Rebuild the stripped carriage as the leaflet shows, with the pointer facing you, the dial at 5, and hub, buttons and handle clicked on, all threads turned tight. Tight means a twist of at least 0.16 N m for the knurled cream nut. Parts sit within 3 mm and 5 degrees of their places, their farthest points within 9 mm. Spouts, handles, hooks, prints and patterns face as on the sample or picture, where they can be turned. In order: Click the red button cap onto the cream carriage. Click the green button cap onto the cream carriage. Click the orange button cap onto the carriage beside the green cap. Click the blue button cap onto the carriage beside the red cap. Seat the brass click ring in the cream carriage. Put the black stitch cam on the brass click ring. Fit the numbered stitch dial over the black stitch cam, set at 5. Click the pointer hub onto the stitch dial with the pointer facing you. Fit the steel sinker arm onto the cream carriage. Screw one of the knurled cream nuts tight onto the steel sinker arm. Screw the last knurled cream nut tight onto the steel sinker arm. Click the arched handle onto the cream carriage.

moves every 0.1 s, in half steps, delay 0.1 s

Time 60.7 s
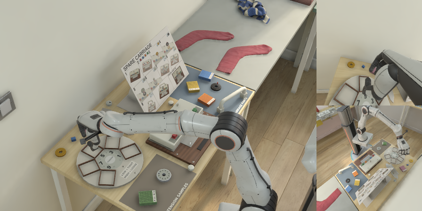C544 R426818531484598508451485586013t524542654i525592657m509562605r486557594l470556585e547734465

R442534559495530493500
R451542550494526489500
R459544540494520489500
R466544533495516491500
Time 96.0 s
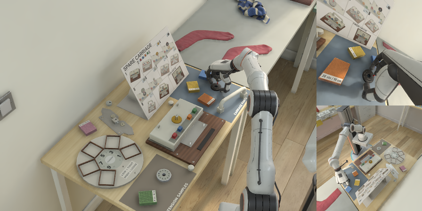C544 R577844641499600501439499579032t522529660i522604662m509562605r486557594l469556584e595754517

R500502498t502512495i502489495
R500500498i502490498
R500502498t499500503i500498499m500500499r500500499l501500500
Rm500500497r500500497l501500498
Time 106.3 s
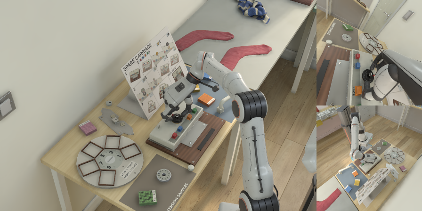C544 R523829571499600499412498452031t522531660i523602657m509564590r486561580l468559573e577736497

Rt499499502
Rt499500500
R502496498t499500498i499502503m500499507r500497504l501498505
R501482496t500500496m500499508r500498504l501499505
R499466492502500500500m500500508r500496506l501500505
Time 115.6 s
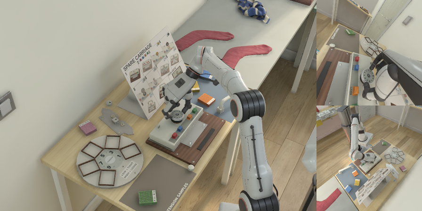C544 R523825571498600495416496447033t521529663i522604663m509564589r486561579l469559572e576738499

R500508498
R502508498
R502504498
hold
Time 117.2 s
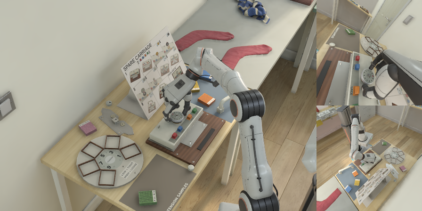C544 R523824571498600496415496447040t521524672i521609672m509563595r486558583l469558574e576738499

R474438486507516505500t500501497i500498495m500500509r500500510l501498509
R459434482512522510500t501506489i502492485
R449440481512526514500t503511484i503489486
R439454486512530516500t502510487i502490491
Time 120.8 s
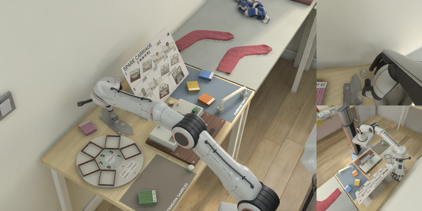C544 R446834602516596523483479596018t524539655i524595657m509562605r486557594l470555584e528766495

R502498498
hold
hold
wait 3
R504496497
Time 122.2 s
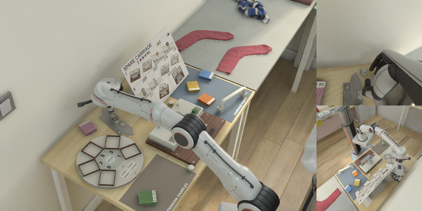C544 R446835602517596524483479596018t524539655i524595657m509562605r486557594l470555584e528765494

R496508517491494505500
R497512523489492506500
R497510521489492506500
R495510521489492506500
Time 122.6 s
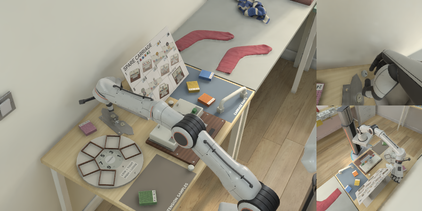C544 R445837605514597519480484597018t524539655i524595657m509562605r486557594l470555584e529769498

R497510519489492506500
R498514516489492506500
R498516512491492505500
R499520506494496503500
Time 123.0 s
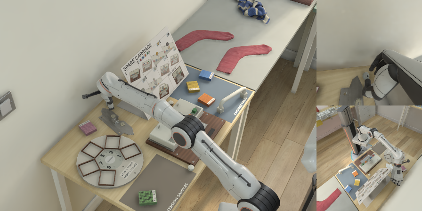C544 R444841609510599510474493596018t524539655i524595657m509562605r486557594l470555584e529777504

R500520500498498502500
R502518498
R502512498
R502506498
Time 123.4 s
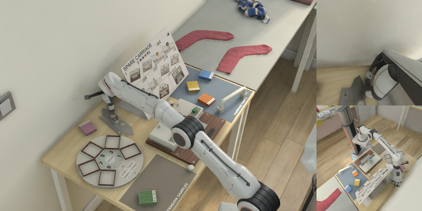C544 R444845610508599508472495596018t524539655i524595657m509562605r486557594l470555584e529778504

hold
hold
hold
Rt500503500i500495500
Rt500509500
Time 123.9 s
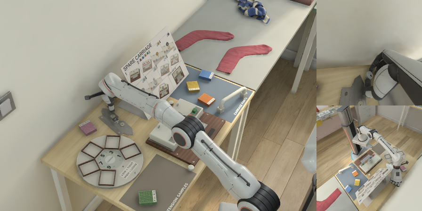C544 R444845610508599508472495596018t524539654i524595657m509562605r486557594l470555584e529778505

R502502500500500500500i501495500
Rt501501500i501495500
Rt500496500i500498499
Rt500498499i500496498m500500497r500500497l500501498
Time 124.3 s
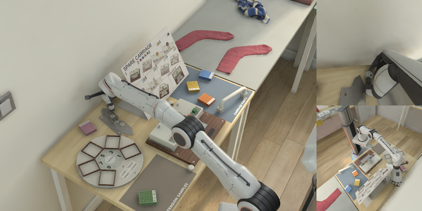C544 R444845610508599508472495596012t524543655i525590657m509562605r486557594l470555584e529778505

Rt501503498i501495497m500499495r500500496l501500496
Ri501496498r500500496l501501496
Rt501505499i501495499m500500495r500500496l501501496
Rm500500495r500500496l501501496
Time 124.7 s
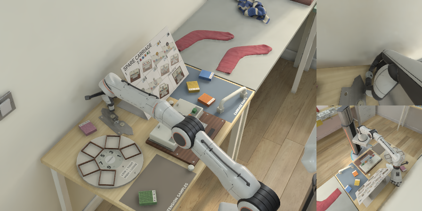C544 R444846610508599507472495596010t524543653i525589655m509561600r486557589l470557580e529778505

Rr500500496l500501497
Rt501506499i501495499m500500496r500501496l500500497
Rm500500496r499501496l500501497
R501496496502502500500
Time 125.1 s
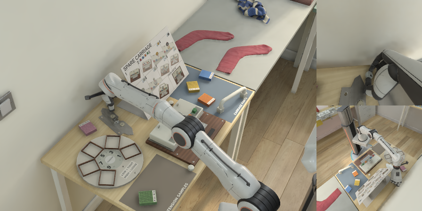C544 R444846610508599508472495596010t524543654i525588656m509561594r486558584l470557576e529778505

R501484494506502499500m500501496r499501497l500501497
R500470488510504499500
R500460472516506498500m500502498r500502498l500501498
R497460454522508497500
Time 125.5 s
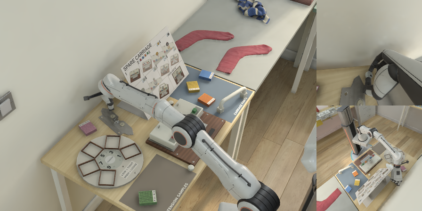C544 R444841608509599514475488596011t524544654i525589657m509563590r486559581l469559573e529771500

R498462446524510497500
R498464444520510497500i501494497m500501499r499502499
R498464444510508501500
R502460441505508503500
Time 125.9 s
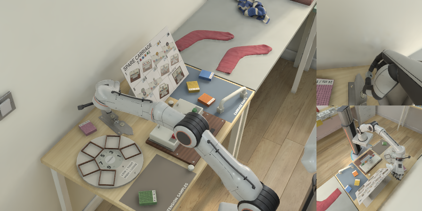C544 R443833597511596527481475595011t524544654i526588656m509564589r485561580l469559572e531759490

R506452430503510506500
R513446421503512510500
R534450426506516515500
R556462439509516521500
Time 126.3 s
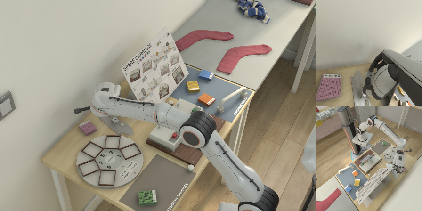C544 R446823582505595531492470595011t524544654i526588656m509564589r485561580l469559572e537746480

R572474455514516524500
R584484468514516526500
R592492477512518525500
R597494484507518521500
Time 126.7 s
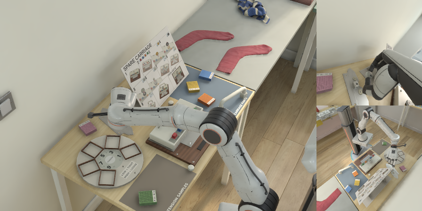C544 R459819574491591540507461592011t524544654i526588656m509564589r485561580l469559572e548735472

R602498491500518516500
R604500495495520509500
R604500495493520505500
R605500497490520501500
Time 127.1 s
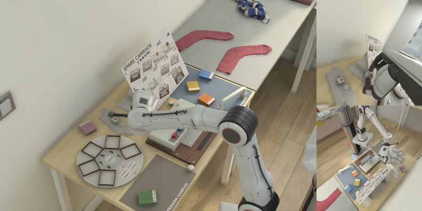C544 R483819572486590542525462589011t524544654i526588656m509564589r485561580l469559572e565726465

R605500499486518498500
R597502500481518493500
R591502503474516488500
R581504504469514484500
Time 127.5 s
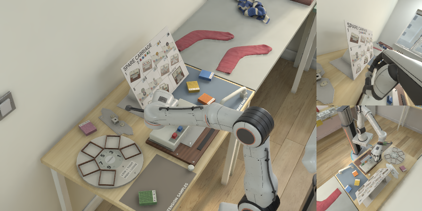C544 R502819571492594533534471589011t524544654i526588656m509564589r485561580l469559572e572724462

R576504505469512482500
R567504504469510482500
R557504504471508484500
R545502504478506487500
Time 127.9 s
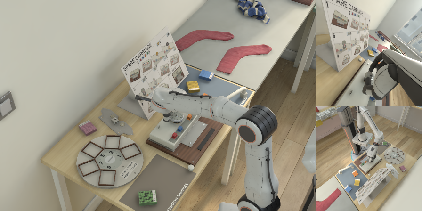C544 R520821571507599509540489591011t524544654i526588656m509564589r485561580l469559572e575724464

R535502503485504492500
R522502501489502495500
R510500501495500497500
hold
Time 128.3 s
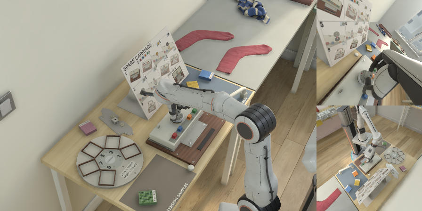C544 R525822571511599500541495591011t524544654i526588656m509564589r485561580l469559572e574724466

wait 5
R502500500
hold
Rt501506498i500495499
hold
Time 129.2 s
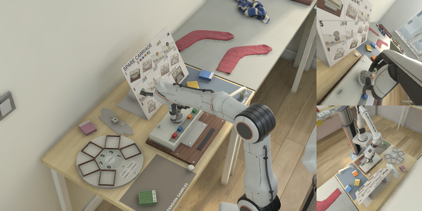C544 R525822571511599501541495591011t524544654i526588656m509564589r485561580l469559572e574724466

hold
hold
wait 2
R500500498
R498504498500504500500
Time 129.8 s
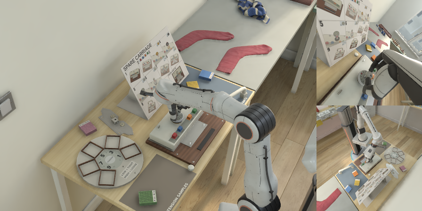C544 R525822571511599501541495591011t525544654i525589657m509564589r485561580l469559572e574724466

R495508497500506500500
R498510498
R500512498500502500500
R502512498
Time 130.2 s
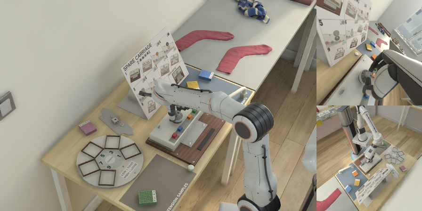C544 R524824571511599500543495590011t525544654i525589657m509564589r485561580l469559572e573725468

R500510498
R500502500
hold
hold
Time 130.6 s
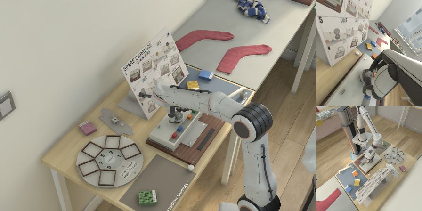C544 R524825571511599500544495590011t524544654i525589657m509564589r485561580l469559572e572725468

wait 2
R502498500t501503499i501496498
Rt500501500i500499500
Rt500499500i500501500
R500498498t500499500i500502500
Rt500498500i500502500
Rt500497500i500503500
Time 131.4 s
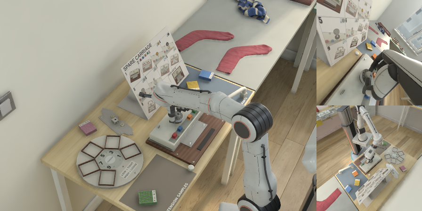C544 R524825571511599500544495590014t524542654i525591657m509564589r485561580l469559572e572725468

hold
R502498500t500499500i500503500m500499505r500498503l501498503
R502492500m500498510r501496505l500498505
R502486500t500505500i500496499m500498515r501497513l500497512
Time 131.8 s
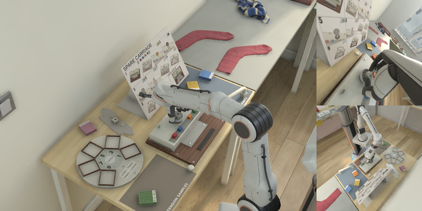C544 R524824571511599500544495590017t524540654i525594657m509563594r486559583l469557575e573725468

R500482498t500506500i500494499
R502482498l501499506
R504486497i501495500
R504492497i501495500
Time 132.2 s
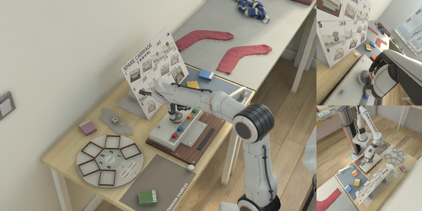C544 R525821571511599500544495590008t524545654i525588656m509562605r486557593l469556584e574725467

R504496497t500501500i501495500
Rt500503500i500495500
Rt500503500i500495500
Rt500504500i500495500
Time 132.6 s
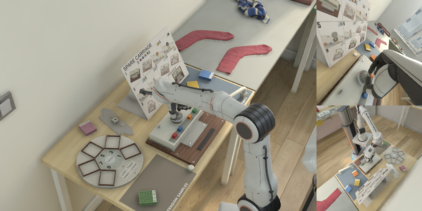C544 R525821571511599500544495590003t524547655i526583657m509562605r486557593l469555584e574724466

Rt500504500i501495500
R500498500t500504500i501495500
Rt500504500i501495500
Rt500504500i500496500
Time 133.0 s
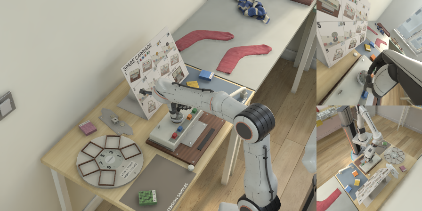C544 R525821571511599500544495590000t524553655i527576657m509562605r486557593l469555584e574725466

Rt500504500
R500500498t500504500
R500506498t500505500
R502514500t500502498i500497498
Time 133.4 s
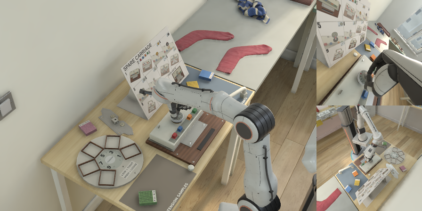C544 R525821571511599500544495590000t524557655i526575657m509562605r486557593l469555584e574725467

R502520500m500500497r499500497l501500497
R502526498t500501498m500500495r500500496l501501496
R499532496t501504498i501496499r500500496
R499536496t501510497i501491497m500500496r500501496l500501497
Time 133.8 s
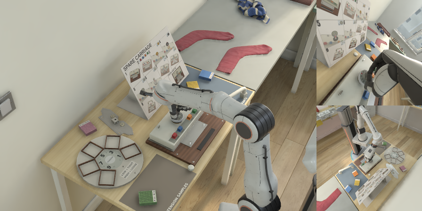C544 R525823571510599501544494590000t524556652i527573654m509562601r486557590l470556581e573725467

Rt502514495i502487495m500500496r500500496l500501497
Rm500500496r500501496l501501497
Rm500500496r500501496l501501497
Rm500500496r500501496l500501497
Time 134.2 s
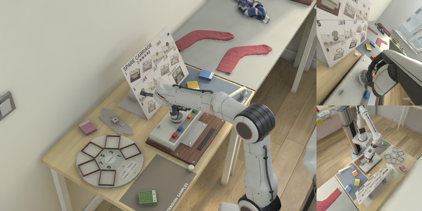C544 R525823571510600501544494590000t524558652i530571653m509562596r486558585l470557577e574725467

hold
R500520498t502506498i498495498m500500501r499500501l501499501
R500506498t501494501i497507501m500500508r499500505l500499502
R501494496t501485504i496518503m499500509r500499505l501498508
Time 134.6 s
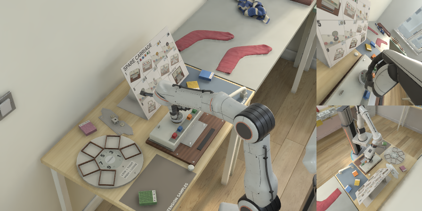C544 R525823571510599501544495590000t524557652i528573654m509562596r486558585l470557577e573725467

R499482496t500485504i497518503m499500509
R490476497504498501500t500487503i497514502m500500503r500500503l501499506
R477478495508494503500t500496500i499505501m500500503r500500503
R458488490513486506500t500500499i499501500r500500503
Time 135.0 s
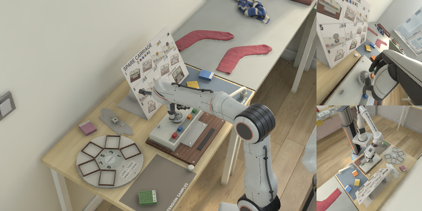C544 R522819571510599503542493590014t524541656i525592657m509562604r486558590l470556584e574724465

R442494490518480510500r500500503
R434498489518474512500t499496500i499504500r500500503
R434498489518472510500t500495500
R434498489515468508500t500496500
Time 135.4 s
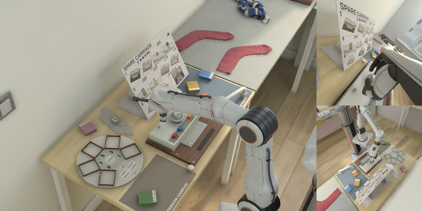C544 R508819569502599517526483595018t524539655i524595657m509562606r486558593l470556585e575723462

R434500491511466505500
R435500495508466501500
R435500495506464499500
R435498495504464497500
